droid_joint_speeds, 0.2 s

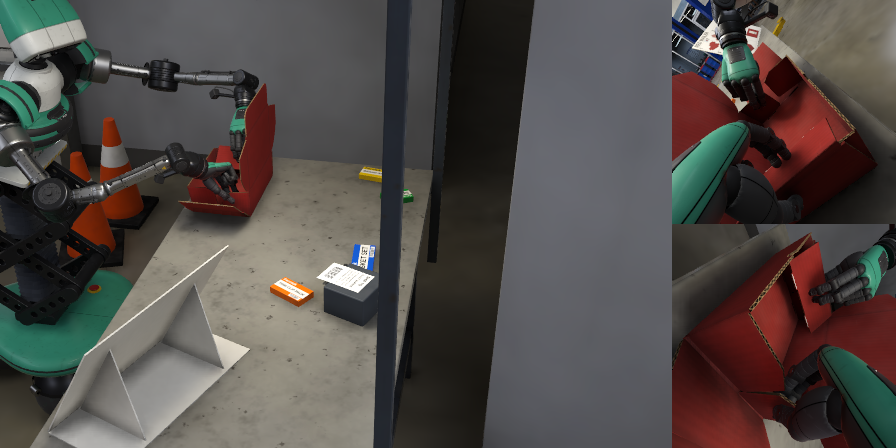R joints 66 34 -42 84 71 -60 -70, 681 -127 832, 58 -3 -82, 6 100 0, 0, tips 13 40 123, 21 52 124, 5 52 124, -10 43 56, -22 42 51. L joints 83 30 -55 64 98 -76 -70, 653 107 851, 18 -11 -98, 3 99 -10, 41, tips 15 -23 124, 23 -79 125, 6 -78 125, -10 -40 63, -21 -39 57. Torso joints 153. Base. Camera 1364 -2209 2071, -16 84 -52, 98 18 0

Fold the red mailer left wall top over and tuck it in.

[0.00, 0.04, 0.03, 0.13, -0.01, 0.02, 0.03, 1.00, 0.000, 0.000, 0.000, 0.000, 0.000, 0.000, 0.000, 0.000, 0.000, 0.000, 0.000, 0.000, 0.000, 0.000, 0.000, 0.00, 0.01, 0.06, 0.06, 0.05, 0.00, 0.01, 0.73, 0.000, 0.000, 0.000, 0.000, 0.000, 0.000, 0.000, 0.000, 0.000, 0.000, 0.000, 0.000, 0.000, 0.000, 0.000, 0.000, 0.000, 0.000, 0.00]
